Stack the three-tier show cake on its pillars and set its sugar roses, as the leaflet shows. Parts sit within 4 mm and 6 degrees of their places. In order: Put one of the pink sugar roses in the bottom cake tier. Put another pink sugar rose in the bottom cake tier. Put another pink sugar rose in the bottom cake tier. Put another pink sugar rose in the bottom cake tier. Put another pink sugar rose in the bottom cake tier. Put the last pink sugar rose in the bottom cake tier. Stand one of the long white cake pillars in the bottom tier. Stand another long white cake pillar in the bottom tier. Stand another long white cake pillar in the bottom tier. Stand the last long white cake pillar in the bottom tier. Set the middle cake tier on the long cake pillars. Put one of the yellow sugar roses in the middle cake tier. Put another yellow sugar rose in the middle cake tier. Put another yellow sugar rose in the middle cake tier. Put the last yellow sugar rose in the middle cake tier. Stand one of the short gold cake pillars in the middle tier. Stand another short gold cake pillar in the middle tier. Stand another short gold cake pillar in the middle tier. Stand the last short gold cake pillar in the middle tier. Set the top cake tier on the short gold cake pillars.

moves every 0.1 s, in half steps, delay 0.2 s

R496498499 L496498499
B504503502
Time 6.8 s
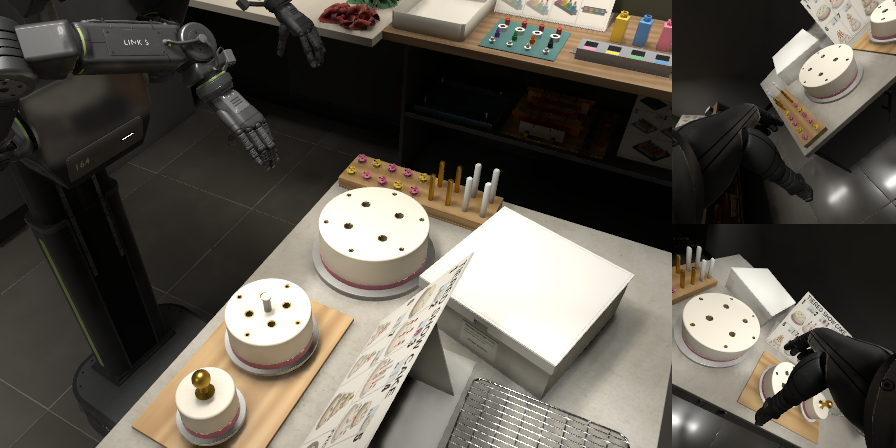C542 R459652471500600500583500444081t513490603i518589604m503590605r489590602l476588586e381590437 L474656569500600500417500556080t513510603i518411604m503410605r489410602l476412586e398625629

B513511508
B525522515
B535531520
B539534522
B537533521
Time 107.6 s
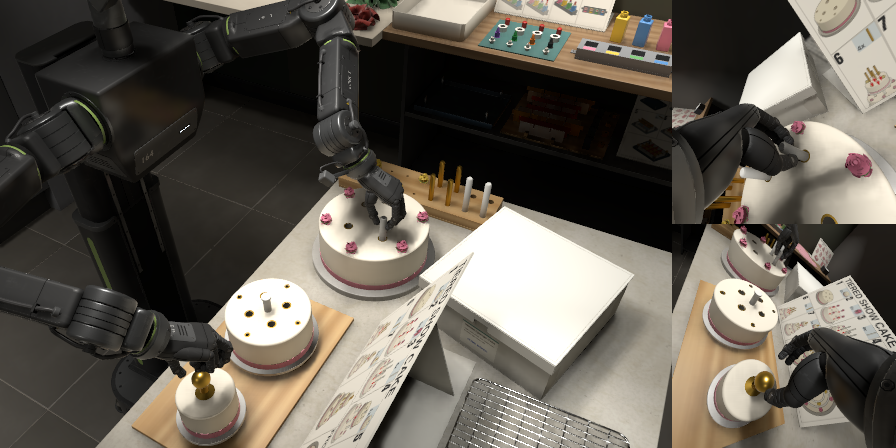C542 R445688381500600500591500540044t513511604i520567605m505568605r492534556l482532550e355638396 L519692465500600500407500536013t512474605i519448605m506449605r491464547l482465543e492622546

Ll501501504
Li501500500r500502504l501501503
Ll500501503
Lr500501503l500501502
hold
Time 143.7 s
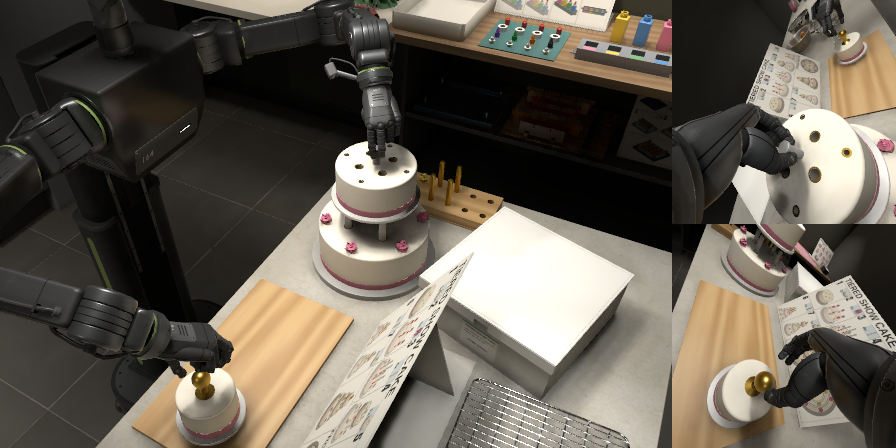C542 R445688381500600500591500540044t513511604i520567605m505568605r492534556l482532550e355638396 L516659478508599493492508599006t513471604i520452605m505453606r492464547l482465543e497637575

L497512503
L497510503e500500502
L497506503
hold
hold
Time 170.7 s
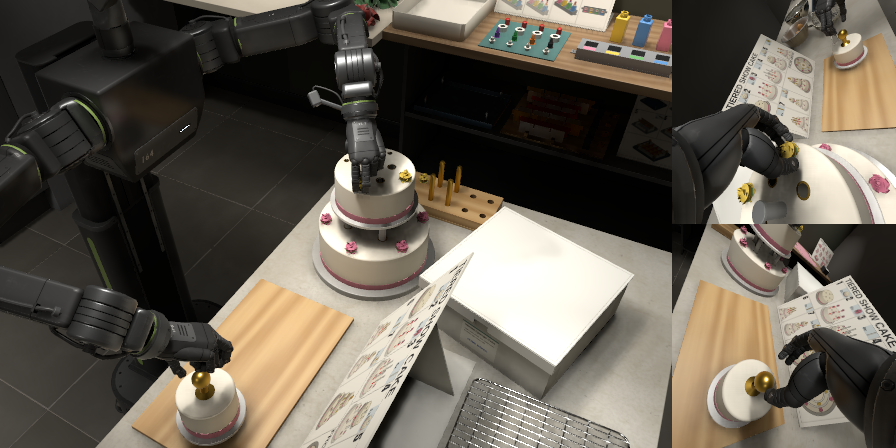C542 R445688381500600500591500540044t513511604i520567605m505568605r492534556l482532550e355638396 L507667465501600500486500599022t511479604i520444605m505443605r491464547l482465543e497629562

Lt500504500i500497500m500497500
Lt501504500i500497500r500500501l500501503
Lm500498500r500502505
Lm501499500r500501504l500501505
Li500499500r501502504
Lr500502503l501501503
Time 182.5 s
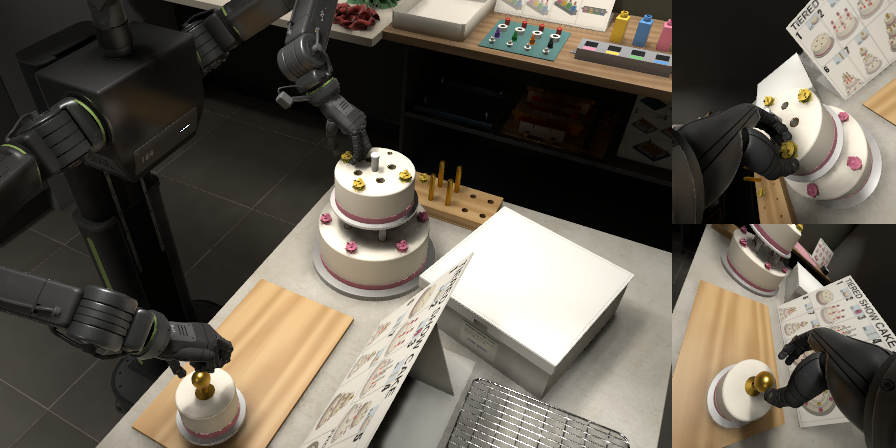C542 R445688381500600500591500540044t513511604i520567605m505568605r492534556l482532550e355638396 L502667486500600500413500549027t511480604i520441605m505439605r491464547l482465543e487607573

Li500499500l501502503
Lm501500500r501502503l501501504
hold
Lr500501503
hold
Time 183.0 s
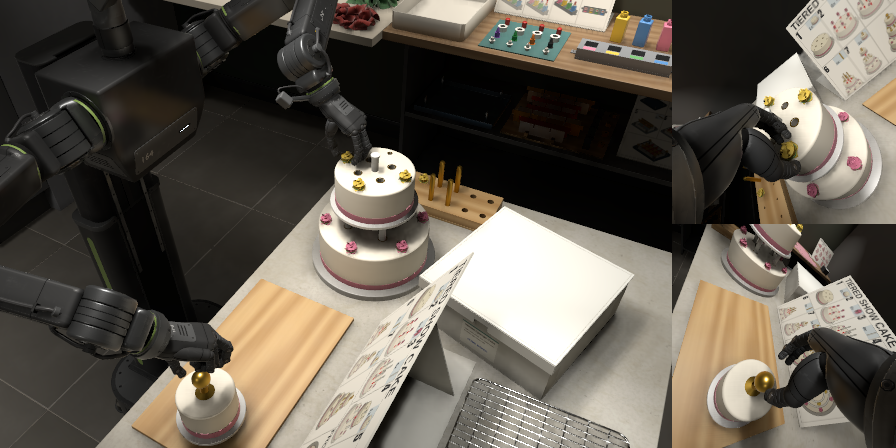C542 R445688381500600500591500540044t513511604i520567605m505568605r492534556l482532550e355638396 L502667486500600500413500549031t512483604i520439605m505439605r491466552l482467547e487607573

Ll500500501
Lr500499501
hold
L500496502
L500480502
L501462504500498500500
L509452515500494500500
L523454531500486500500e486486521
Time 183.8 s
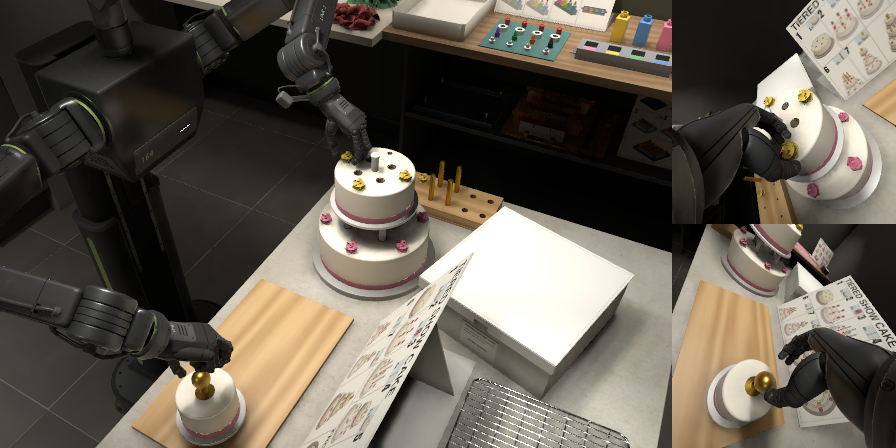C542 R445688381500600500591500540044t513511604i520567605m505568605r492534556l482532550e355638396 L502666486500600500413500549031t512483604i520439605m506439605r492466555l482467550e487607573

L548474555500476500500e489496534
L570498575500466500500e495510546
L583522589500458500500e502524548
L589538597500456500500e505530547
L589550595500456498500
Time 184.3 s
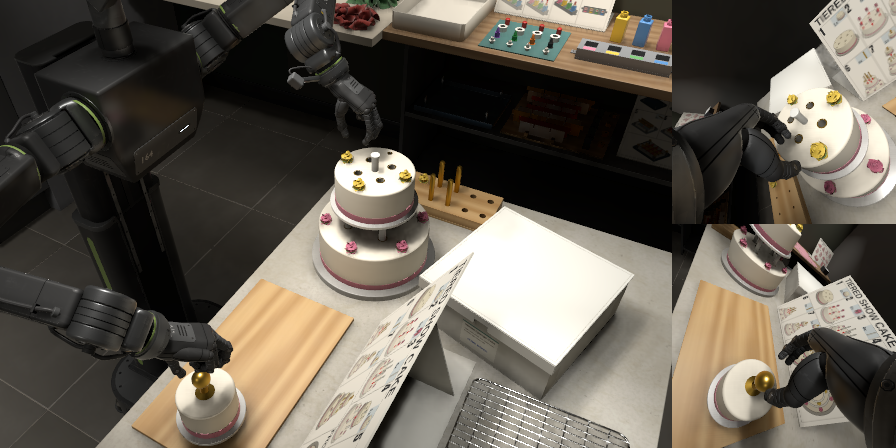C542 R444688381500600500591500540044t513511604i520567605m505568605r492534556l482532550e355638396 L508659493500600500408500539031t512483604i520439605m506439605r492466555l482467550e485605579

L587558594500456498500
L582566591500458498500
L581572589500458500500e511540523
L577580586500460500500e511538515
L574586581502462499500
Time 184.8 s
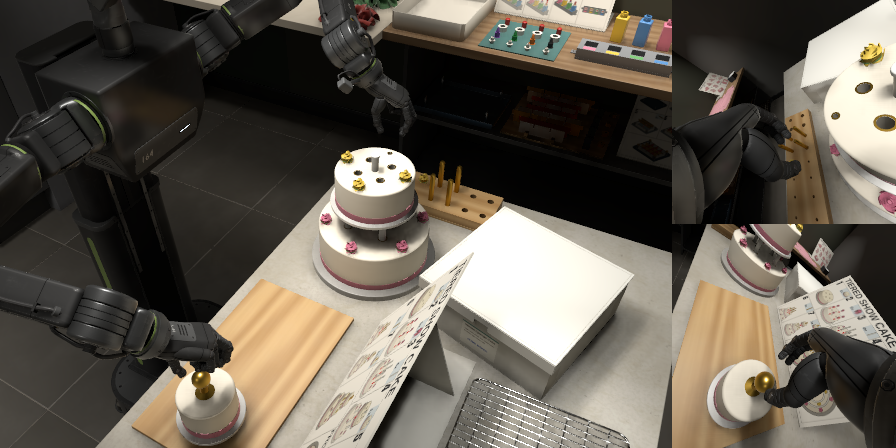C542 R445688381500600500591500540044t513511604i520567605m505568605r492534556l482532550e355638396 L527669512500600499400500508031t512483604i520439605m506439605r492466555l482467550e486613588

L568596575502466499500
L561602567502468499500
L550612556500474498500e524566496
L539616543500480498500
L522604528e521568491
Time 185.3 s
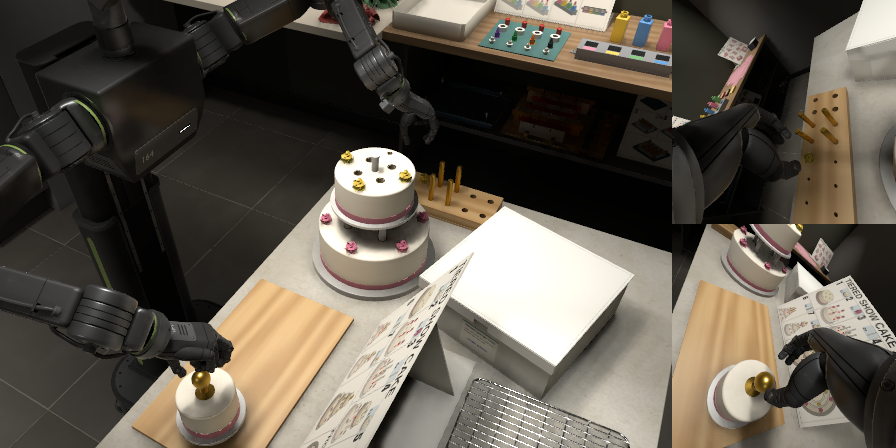C542 R445688381500600500591500540044t513511604i520567605m505568605r492534556l482532550e355638396 L543688528499600500402499482031t512483604i520438605m506439605r492466555l482467550e489622591

L509582515500494498500e514554493
L501548504e510540494
L498522501e505522497
Le503510497
hold
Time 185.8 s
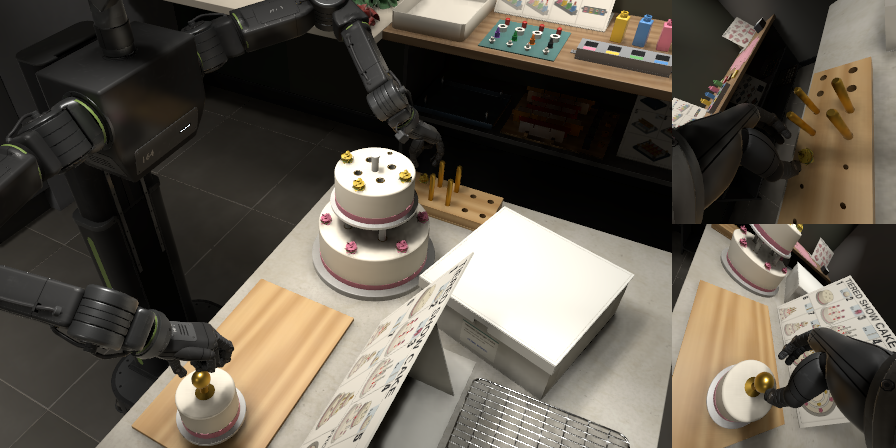C542 R445688382500600500591500540044t513511604i520567605m505568605r492534556l482532550e355638396 L548707534499600501404500472031t512483604i520438605m506439605r492466555l482467550e493634590

L500500502
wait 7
L498498500
hold
hold
hold
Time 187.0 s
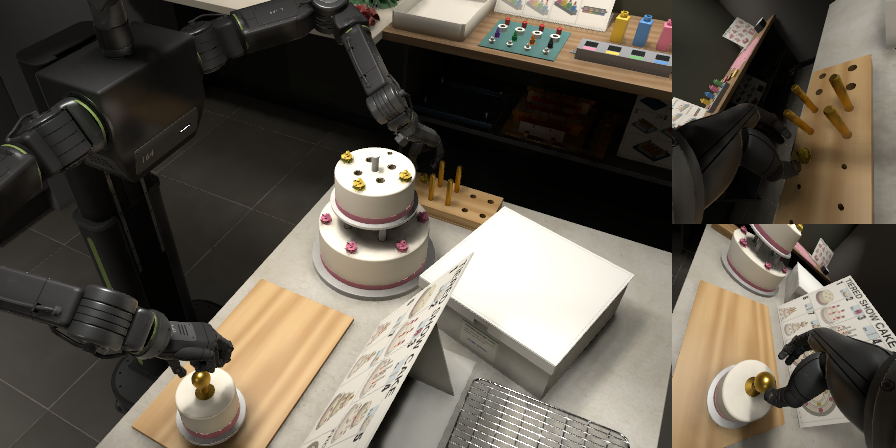C542 R445688381500600500591500540044t513511604i520567605m505568605r492534556l482532550e355638396 L548708533500600500404500472031t512483604i520439605m506439605r492466555l482467550e493635590

L500512500
L500524500
L500534500
L498536501t500498500i500503500m500502500
L498534501t500496500i500505500m500504500
L498530501m500504500
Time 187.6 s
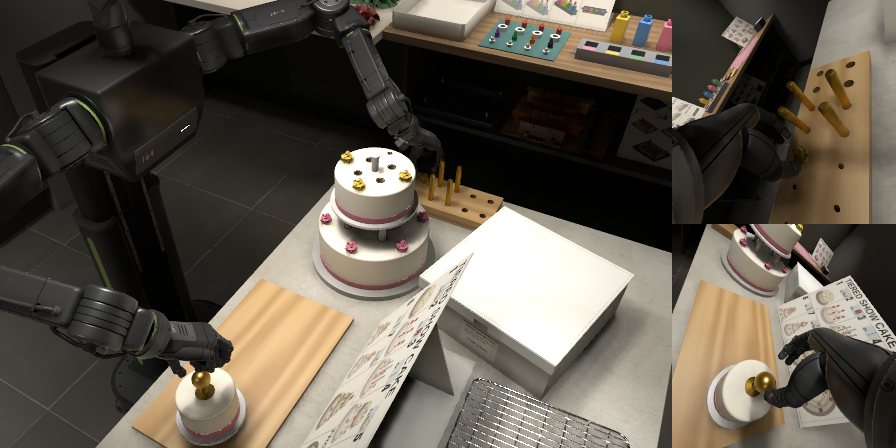C542 R445688381500600500591500540044t513511604i520567605m505568605r492534556l482532550e355638396 L548711533500600501404500472031t512483604i520438605m506439605r492466555l482467550e493636589

L500520502t500496500i500505500m500504500
Lt500497500i500505500m500504500
Lt500499500i500505500m500502500
Lt500498500i500501500
Lt501491498i499503499m499503499r500500499l500500499
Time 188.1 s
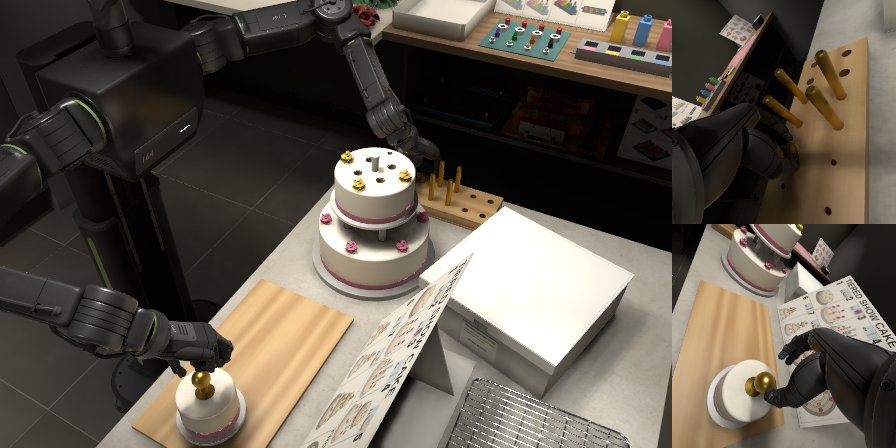C542 R445688381500600500591500540044t513511604i520567605m505568605r492534556l482532550e355638396 L548717533500600501404500472022t512479604i520445605m506443605r492466555l482467550e494639587

Lt502484496i499506498m499506498r500500497l501500498
Lt502482495i499508497m500508497
Li499510497m500509497l501500498
L498490501t501483495r500500498l501500498
L498470501r500500498
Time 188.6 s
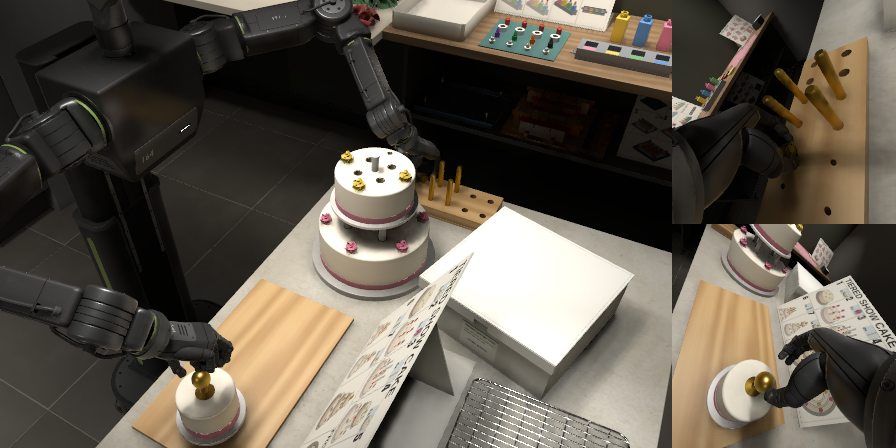C542 R445688381500600500591500540044t513511604i520567605m505568605r492534556l482532550e355638396 L548717533500600500404500472019t513477604i520446605m505444605r492466553l482467549e494639587

L498448501r500500498l500500498
L498430501
L495412495500504500500r500500498l500500498
L491392487500506500500
L485376478500512500500e487452509
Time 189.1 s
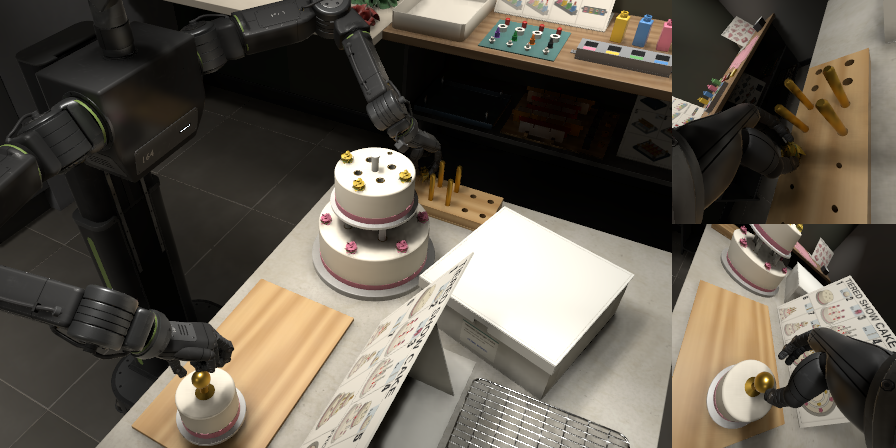C542 R445688381500600500591500541044t513511604i520567605m505568605r492534556l482532550e355638396 L548710533500600500404500472019t512477604i520447605m505445605r492466550l482467546e493637589

L476372465500516500500r500499498l500499499e487446503
L468374455500522500500e489446493
L463380443500526502500e487434484
L459386434500532502500e487434476
L453392426500536502500e486428467
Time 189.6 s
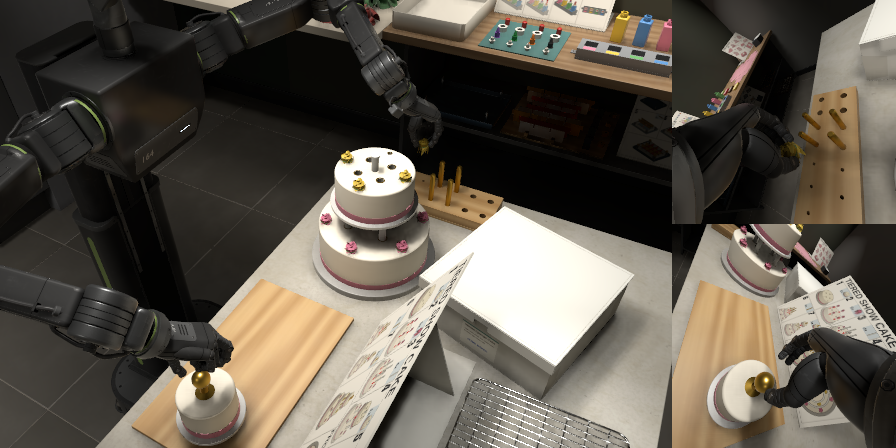C542 R445688382500600500591500540044t513511604i520567605m505568605r492534556l482532550e355638396 L545686527501600500402501481019t512477604i520447605m505445605r492466548l482467544e490627592

L448400421500538500500r499499499l500499499e485432463
L444406413500540500500e488440460
L441420409500542500500e492454457
L440432404500544502500e495466453
L442454411498544501500e499478454
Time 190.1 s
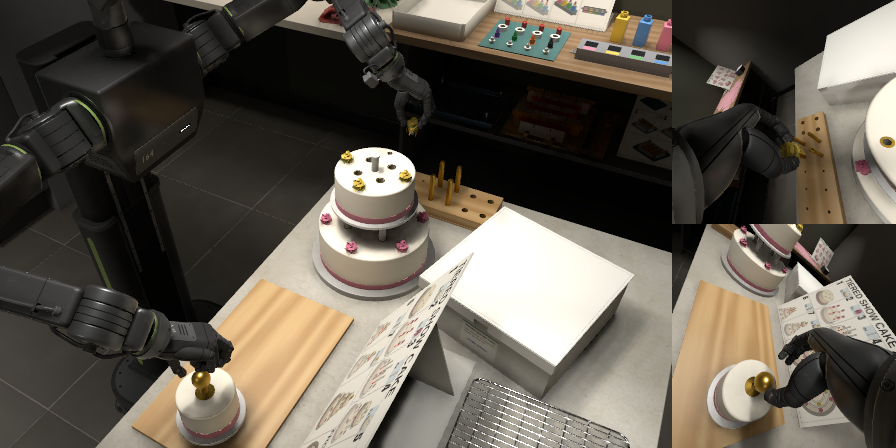C542 R445688381500600500591500540044t513511604i520567605m505568605r492534556l482532550e355638396 L535664512500600500400500506019t512477604i520447605m505445605r491465547l482466543e487613586

L450480421498538501500
L463506443498528500500
L477530469498516500500
L488536489
L496526499
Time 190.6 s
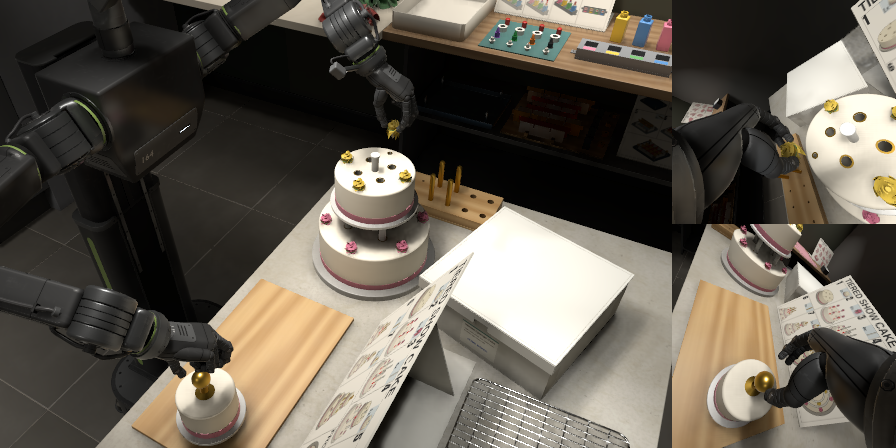C542 R445688381500600500591500540044t513511604i520567605m505568605r492534556l482532550e355638396 L524655493500600500406500534019t512477604i520447605m505445605r491465547l482465543e487608577

hold
hold
hold
hold
hold
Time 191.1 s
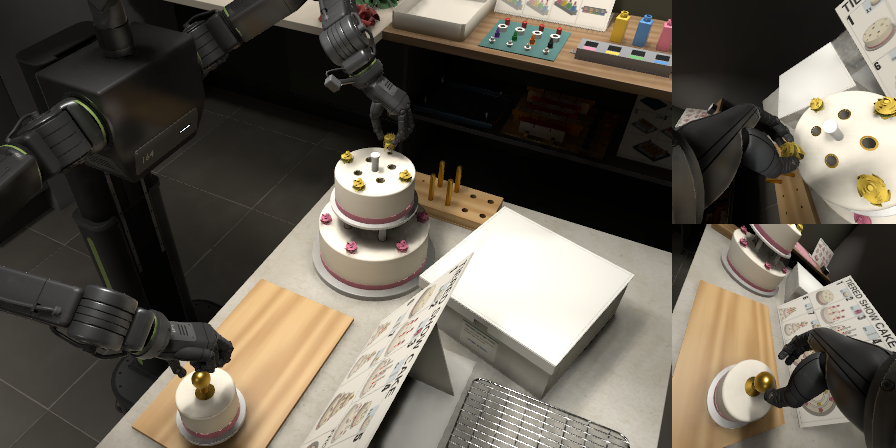C542 R445688381500600500591500540044t513511604i520567605m505568605r492534556l482532550e355638396 L523660491500600499407500537019t512477604i520447605m505445605r491465547l482465543e488610576

hold
hold
hold
L499498504
L499498506
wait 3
L500500502
L501504502t503482494r500499500
L503508503
L503510505
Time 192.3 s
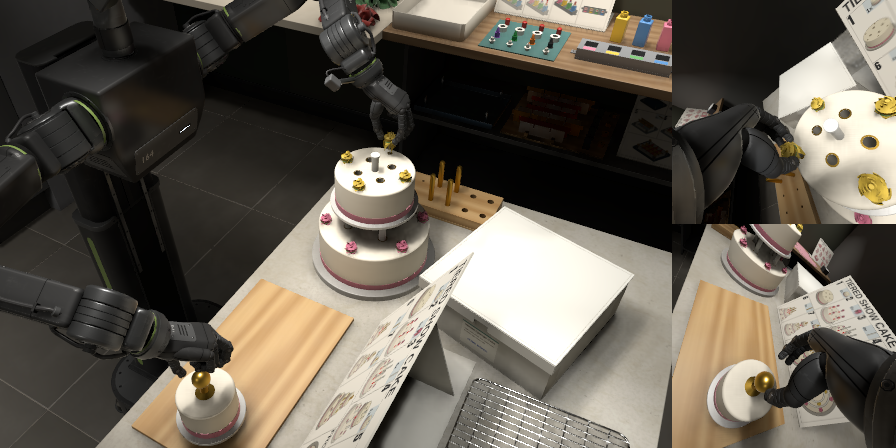C542 R445688381500600500591500540044t513511604i520567605m505568605r492534556l482532550e355638396 L523660492500600499407500537019t512477604i520447605m505445605r491465547l482465543e488610577

L501512504
L499512504
L498514501
L498514501
L500514502
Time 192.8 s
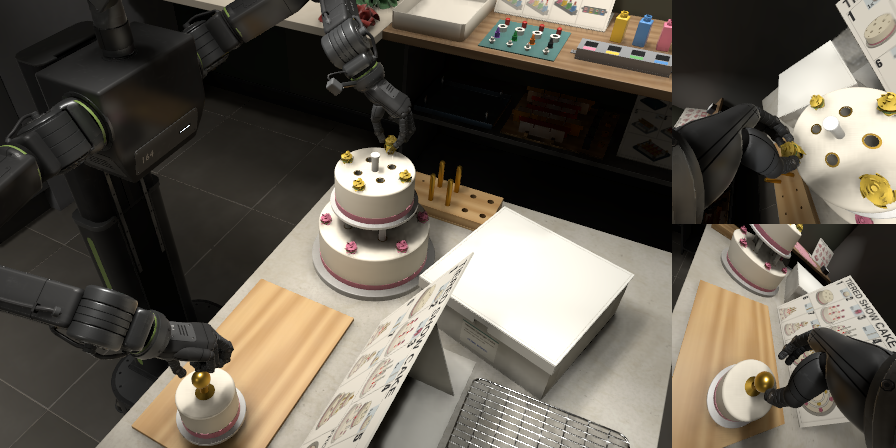C542 R445688381500600500591500540044t513511604i520567605m505568605r492534556l482532550e355638396 L523662492500600499407500537018t513477604i520446605m505445605r491464547l482465543e489611577

L499514504
L499512504
L497512503
L499512504t501487497i498507498m500506498
Lt500496499i499503499m500502499
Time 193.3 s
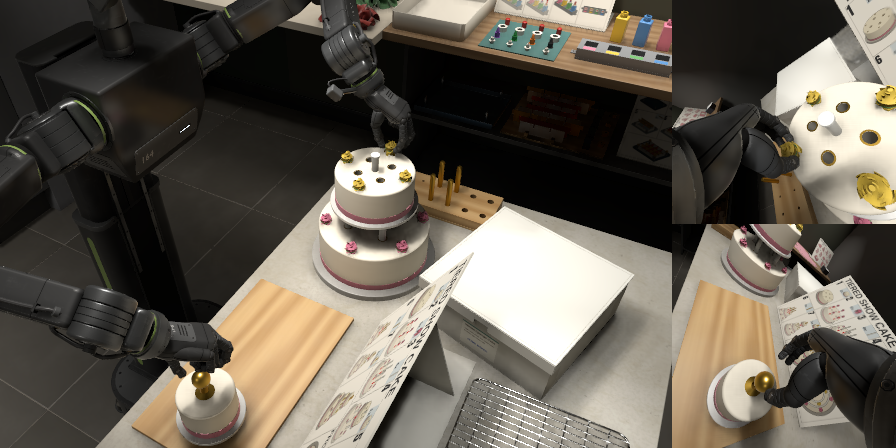C542 R445688381500600500591500540044t513511604i520567605m505568605r492534556l482532550e355638396 L523665492500600499407500537018t513477604i520446605m505445605r491464547l482465543e489612576

Lt500501500i500499500m500499500
Lt500501500
Lt500501500i500498500m500498500
Lt500502500i500498500m500497500
Lt500504500i500493500m500495500r500501501l500500501
Lt500504500i500494500l501502502
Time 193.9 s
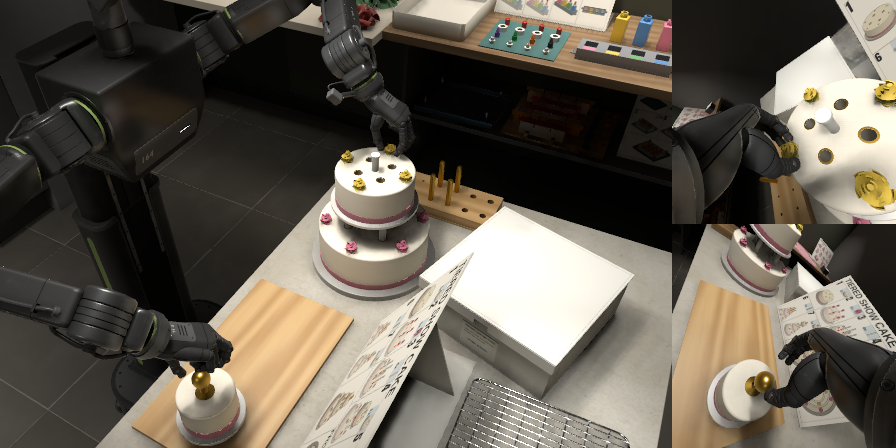C542 R445688381500600500591500540044t513511604i520567605m505568605r492534556l482532550e355638396 L523667492500600499407500537023t513479604i520445605m505443605r491464547l482465543e490613576

Li500496500r500502505l500501504
Lt500501500r500501504l500501503
hold
Lr500500502l500500501
Ll501500501
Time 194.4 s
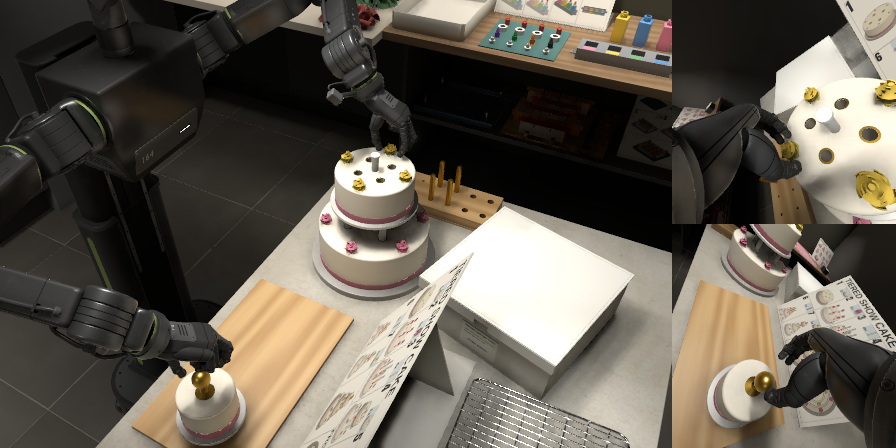C542 R445688381500600500591500541044t513511604i520567605m505568605r492534556l482532550e355638396 L523667492500600499407500537032t513483604i520438606m505438605r492466551l482467546e490613576

Lr500500502l501500501
Lr500500502l501500501
Ll500500501
Lr500500502l500500501
Ll500500501
Ll500500501
L498488501t500499500i500501500e497490495
L498468501t500493499i500504499m500503499r500500499e493484496
L502454507500504500500t500498500i500503500m500502500r500501500e491482502
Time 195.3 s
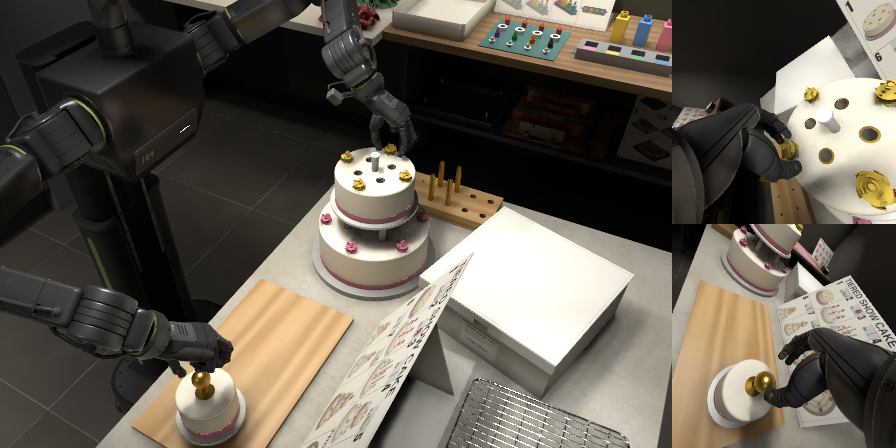C542 R445688381500600500591500540044t513511604i520567605m505568605r492534556l482532550e355638396 L523667492500600499407500537032t513483604i520438606m505438605r492466555l482467549e490613576

L509452513500510500500t500496500i500502500m500502500r500501500
L519468523500522500500t501491498i499505499m500505499r500500498l501500499
L533490533500532500500t500499500i500501500m500501500r500499500l501500501
L543512542500540500500t499503500i500499500
L548528547500546500500
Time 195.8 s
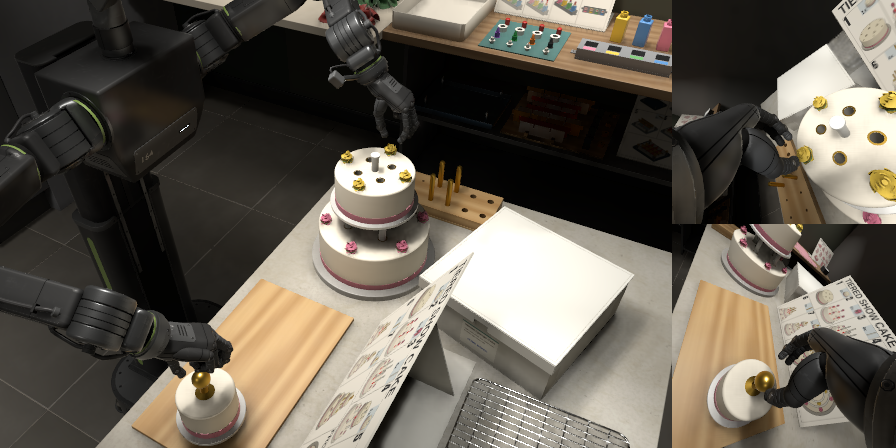C542 R444688381500600500591500540044t513511604i520567605m505568605r492534556l482532550e355638396 L525659494500600500410500544019t513475603i520444605m505443604r492467554l482467549e488611578

L549540550500548500500
L549548550500548498500
L547554549500548498500
L548560547499548498500
L550566548498550500500
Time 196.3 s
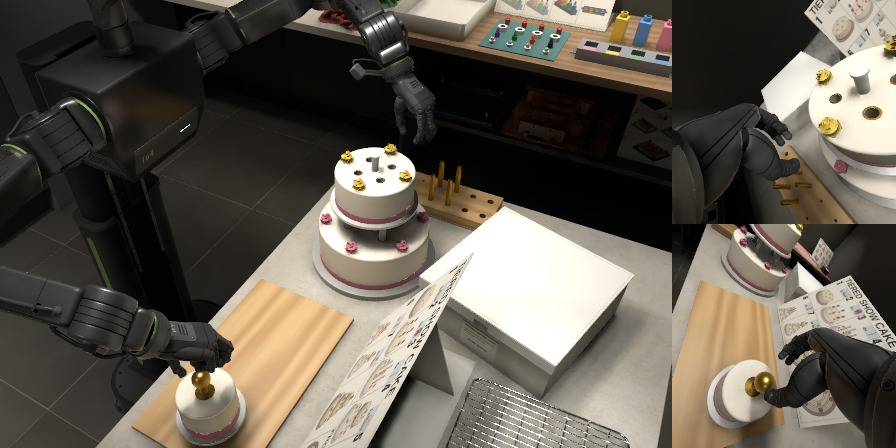C542 R445688381500600500591500540044t513511604i520567605m505568605r492534556l482532550e355638396 L536667503500600500430499571026t512480604i520441605m505441605r492466555l482467550e490620588

L550572548500550500500
L548580547500548500500e514554495
L546592547500546498500e513556491
L538594538499538498500e514556485
L523586524500524498500e510544486
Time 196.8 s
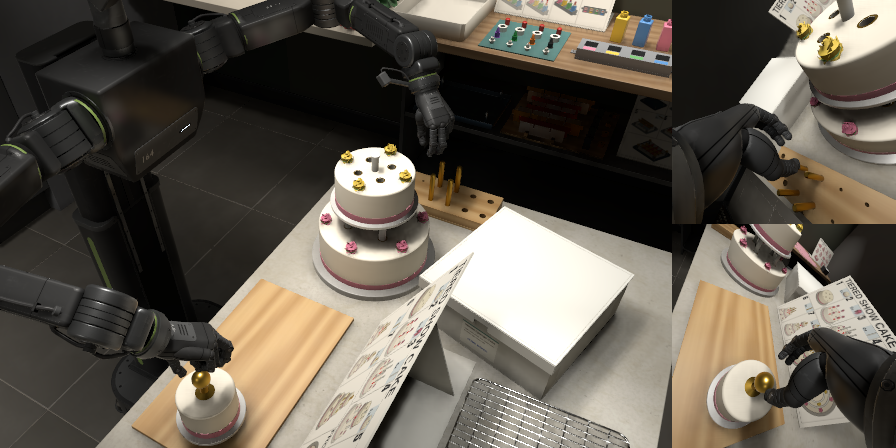C542 R445688382500600500591500540044t513511604i520567605m505568605r492534556l482532550e355638396 L546682512499600500459499591026t512480604i520441605m505441605r492466555l482467550e492632592

L509562513500512498500
L501534504
hold
hold
hold
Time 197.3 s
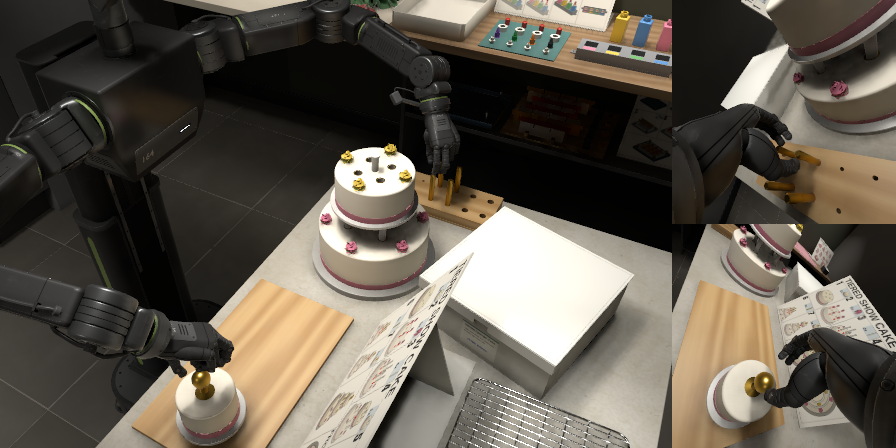C542 R445688382500600500591500540044t513511604i520567605m505568605r492534556l482532550e355638396 L550696516500600500473500596026t512480604i520441605m505441605r492466555l482467550e493641590

hold
hold
hold
hold
L498498500
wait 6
L497510505
L496522507
L496532507
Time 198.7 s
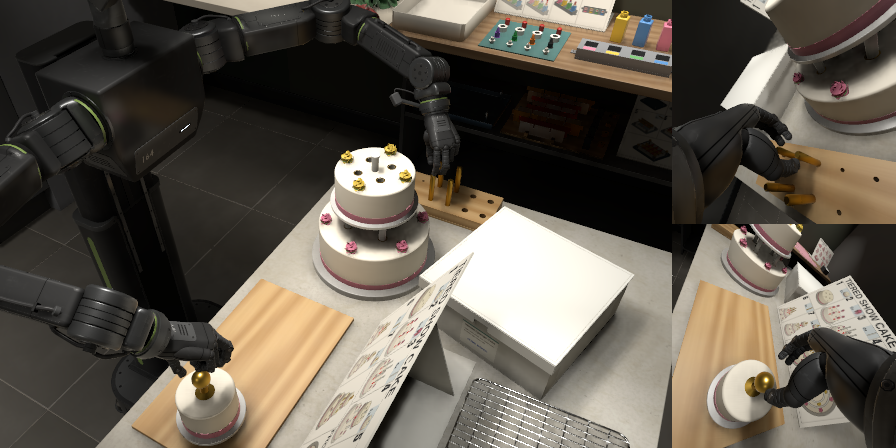C542 R445688382500600500591500540044t513511604i520567605m505568605r492534556l482532550e355638396 L550696516500600501473500596026t512480604i520441605m505441605r492466555l482467550e493641590

L497536505t500498500i500502500m500502500
L499534504t500496500i500504500m500504500
L500530502i500504500m500504500
L498520501t500497500i500504500m500504500
L498510501t500497500i500504500m500504500
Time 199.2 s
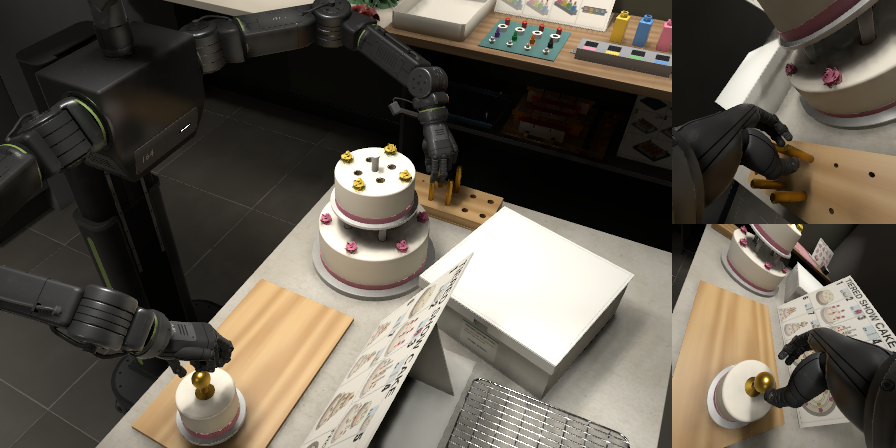C542 R445688382500600500591500540044t513511604i520567605m505568605r492534556l482532550e355638396 L550703517500600501473499596021t512478604i520444605m505444605r492466555l482467550e493644590

Li500504500m500504500
Lt500497500i500505500m500504500
Lt500497500i500505500m500504500
Lt500497500i500505500m500504500
Lt500497500i500505500m500504500
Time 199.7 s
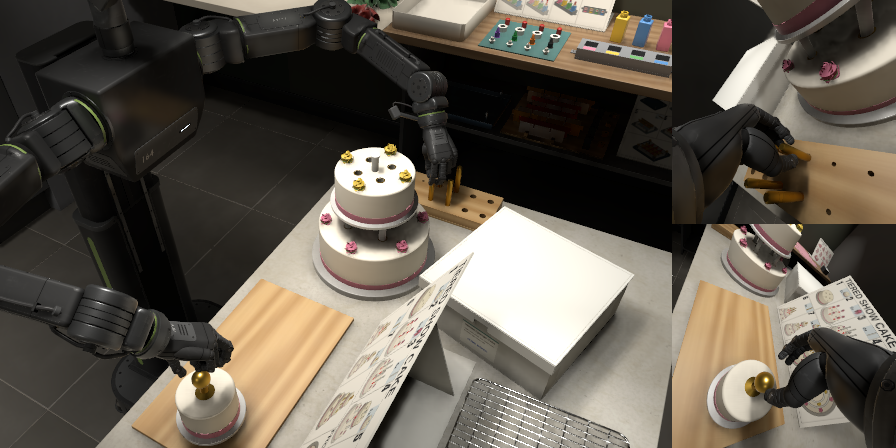C542 R445688382500600500591500540044t513511604i520567605m505568605r492534556l482532550e355638396 L550705517500600501473499596011t513474604i520450605m505450605r492466555l482467550e494645590

Lt500501500i500505500m500505500
Lt500498500i500501500m500501500
Lt501493498i499502498m500502498r500500499l500500499
L498490501t501487496i499503498m500502498r500500497l500500498
L498472501t501487496m500504498
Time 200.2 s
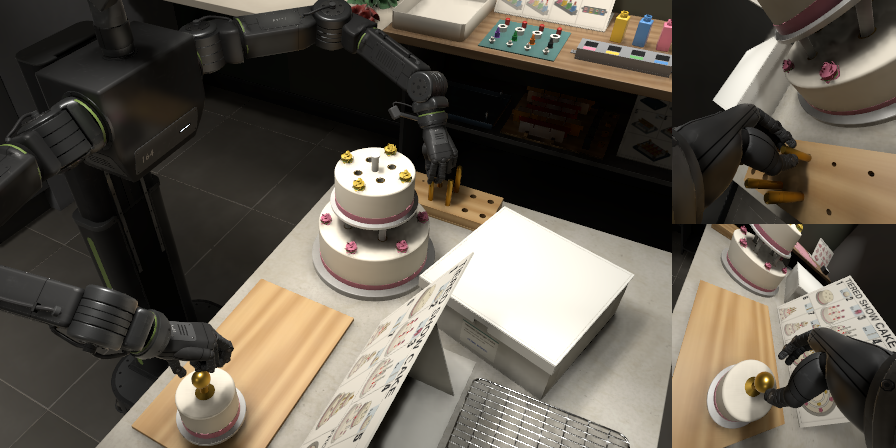C542 R445688381500600500591500540044t513511604i520567605m505568605r492534556l482532550e355638396 L550705517500600501473500596007t512474605i520455606m505454606r492466555l482467550e494645590

L498450501i499505498m500506497l501500498
L498434501t501490497i498506498r500500498l501500498
L494416499500498500500r500500498e498464501
L490396491500496500500r500500498l500500498e496452499
L483380479500492500500
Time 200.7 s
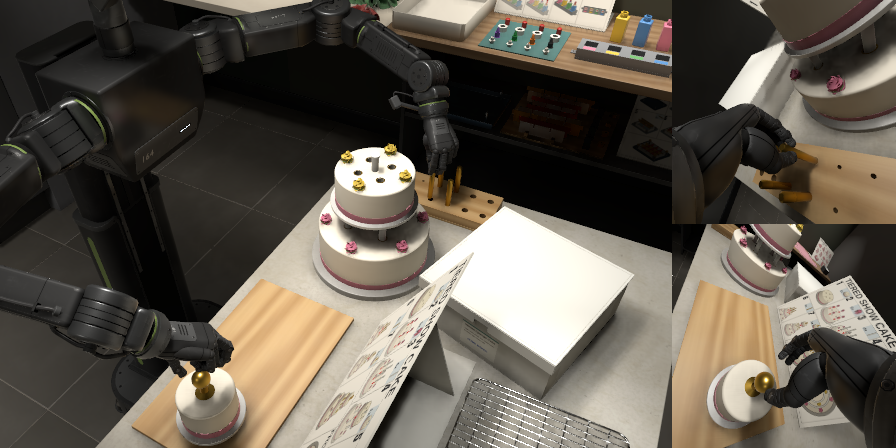C542 R445688382500600500591500541044t513511604i520567605m505568605r492534556l482532550e355638396 L550697517500600500473500596004t513471604i520455605m506453605r492466552l483467547e493642591

L475374469500488500500t501491497i499505498r500500498l500500498
L468376457500482502500t501490497m499506497r500500498
L461380449500478500500r500500498l500500498e495438478
L455384441500476500500r500499498e493434471
L451390434500474500500l500499499e493432463
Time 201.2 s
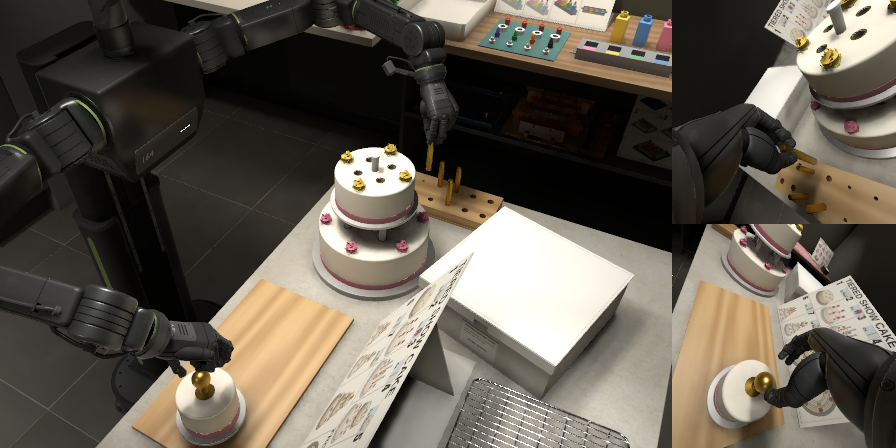C542 R445688382500600500591500540044t513511604i520567605m505568605r492534556l482532550e355638396 L546672511500600500465500594004t513471604i520455605m506453605r492466549l482467545e492632590

L446396429500472500500e491432454
L443402424498468500500e489428448
L439410416498466500500
L435418413498464500500r499499499l500499499
L433428407500464500500
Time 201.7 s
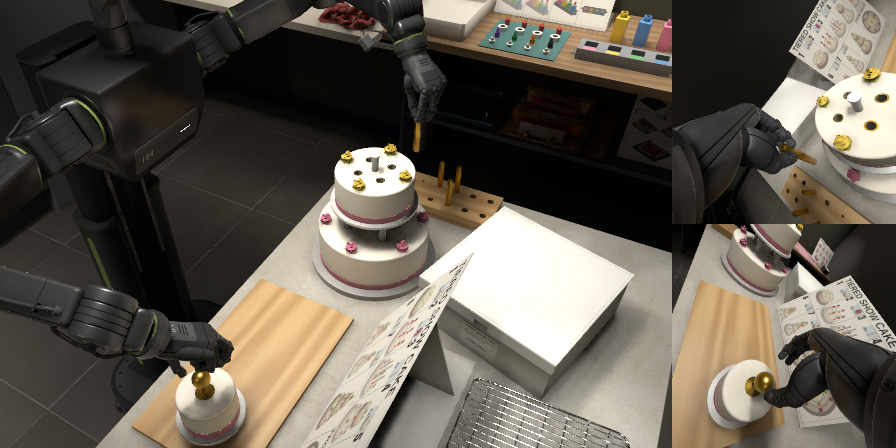C542 R445688381500600500591501540044t513511604i520567605m505568605r492534556l482532550e355638396 L536650496500600500446500584004t513471604i520455605m505453605r492465548l482466543e490617583

L428442403500462500500e474434407
L431468406498462500500e472442408
L440500421498466500500
L456528446498476500500
L476546471
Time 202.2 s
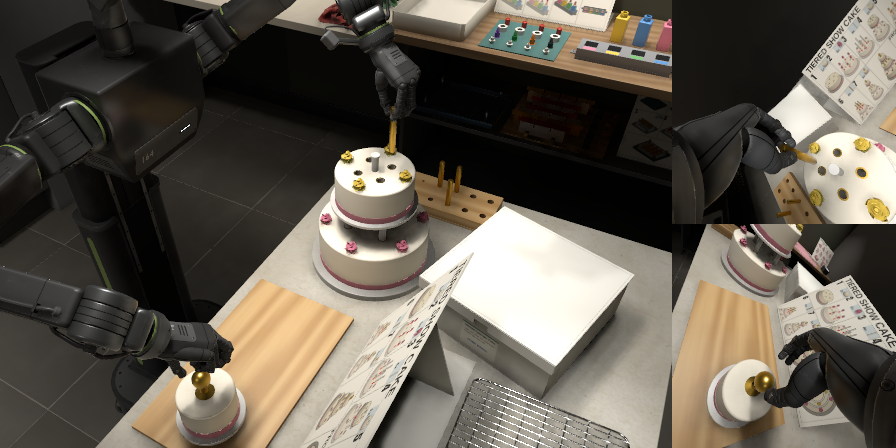C542 R445688381500600500591500540044t513511604i520567605m505568605r492534556l482532550e355638396 L521638476500600500426500567004t513471604i520455605m505453605r491464547l482465543e485603567

L490544491
L498530501t500492498i499504499m499505498r500499500
Lt500493498i499503499
Lm500504498
L498498501500498500500
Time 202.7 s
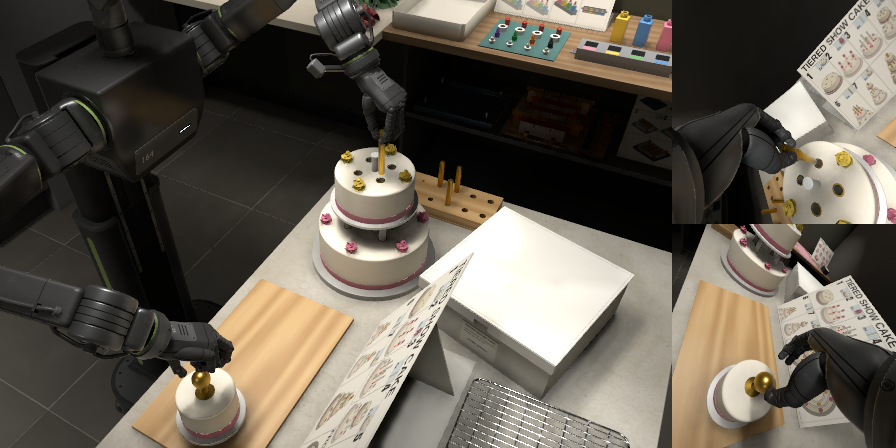C542 R445688381500600500591501541044t513511604i520567605m505568605r492534556l482532550e355638396 L517646470500600500421500561004t513471604i520455605m505453605r491464547l482465543e484602560

hold
hold
hold
hold
hold
hold
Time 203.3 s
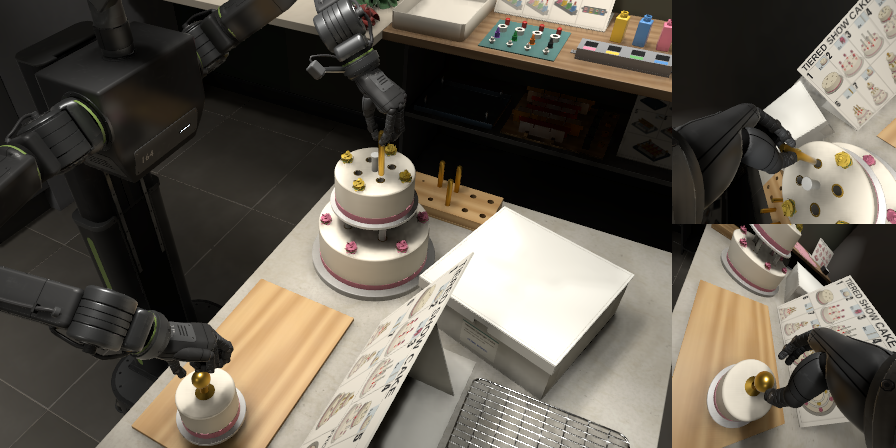C542 R445688381500600500591500540044t513511604i520567605m505568605r492534556l482532550e355638396 L517646470500600500420500560005t513471604i520454605m505453605r491464547l482465543e484602559

L499500504
L499500506
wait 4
L499502504
L497506505
L497510505
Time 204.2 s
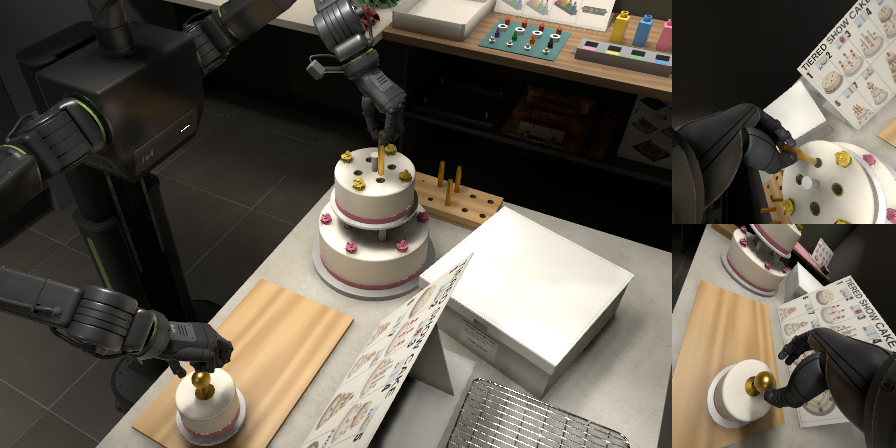C542 R445688381500600500591500540044t513511604i520567605m505568605r492534556l482532550e355638396 L517646470500600500420500560005t513471604i520454605m505453605r491464547l482465543e484602560

L497512505
L499512504
L499512504
L499512504
L499512504
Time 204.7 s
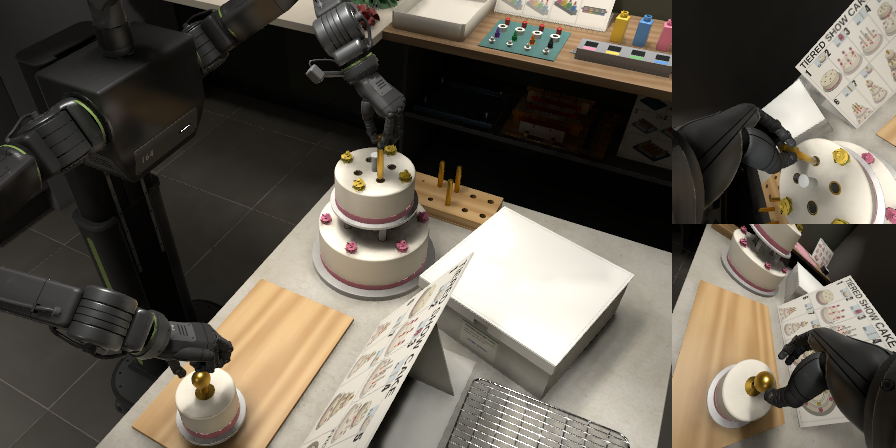C542 R445688381500600500591500540044t513511604i520567605m505568605r492534556l482532550e355638396 L517648470500600500420500560005t513471604i520454605m505453605r491464547l482465543e485602560

L499510504
L499510504
hold
hold
hold
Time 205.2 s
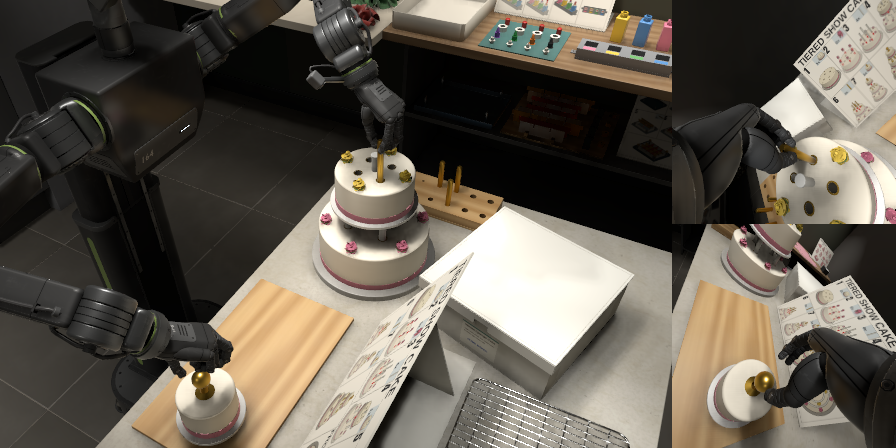C542 R445688381500600500591500540044t513511604i520567605m505568605r492534556l482532550e355638396 L517651470500600500420500560005t513471604i520454605m505453605r491464547l482465543e485603560

hold
L501512502
L506524501e504506493
L506534501e506508493
L501536502e506510493
L499536504e507512496
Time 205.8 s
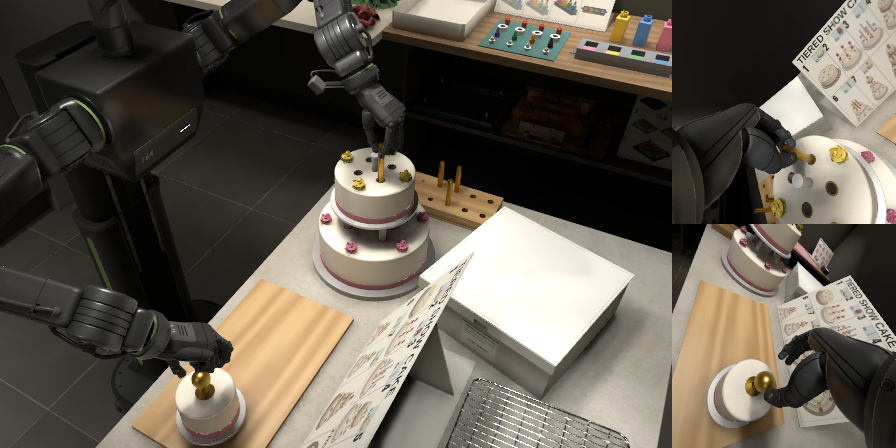C542 R445688381500600500591500540044t513511604i520567605m505568605r492534556l482532550e355638396 L517653470500600500420500560005t513471604i520454605m505453605r491464547l482465543e486604560

L499532504t500495498i500502499m500503499e507512496
L499520504t500498500i500501500m500501500
Lt500501500i500499500m500499500
Lt500501500i500499500m500499500
Lt500502500i500498500m500498500
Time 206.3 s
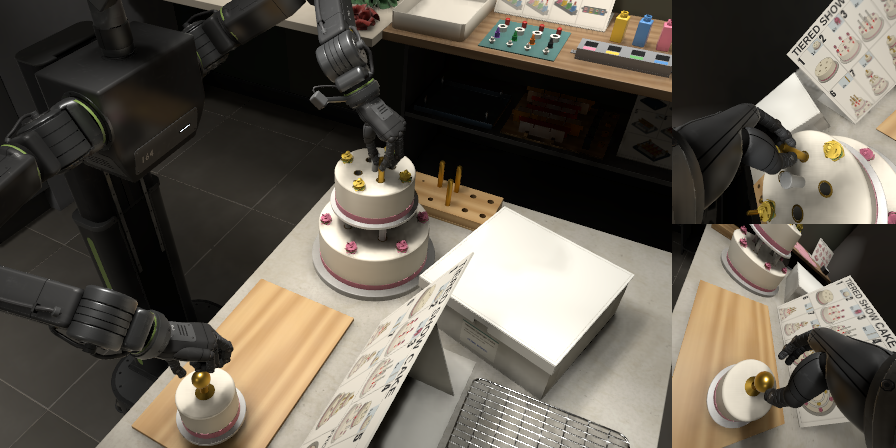C542 R445688381500600500591500540044t513511604i520567605m505568605r492534556l482532550e355638396 L518660470500600500420500560006t513472604i520454606m506452606r491464547l482465543e487606559

Lt500502500i500497500m500497500
Lt500505500i500493500m500494500r500501501l500501501
Lt500504500i500493500
Lt500502500r500502505l500502504
Lr500501503
Lr500501506l500500504
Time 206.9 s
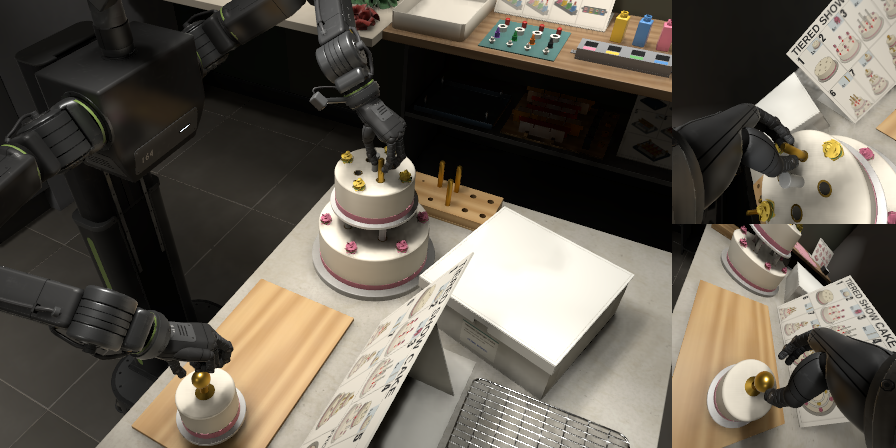C542 R445688381500600500591500540044t513511604i520567605m505568605r492534556l482532550e355638396 L518660470500600500420500560017t512476604i520447605m506446605r491465547l481466543e487606560

Ll501500503
Lr500500504l501500503
Lr500500502
hold
hold
